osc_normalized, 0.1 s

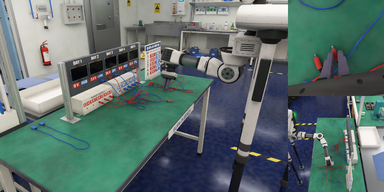R 700 -309 23, 8 48 -87, 99 -16 0, 10. Base. Camera 165 1074 587, 42 -82 -39, -89 -46 -1

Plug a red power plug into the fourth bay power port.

[-0.002, -0.012, 0.018, 0.001, -0.002, -0.020, 1.00, 0.000, 0.000, 0.000]
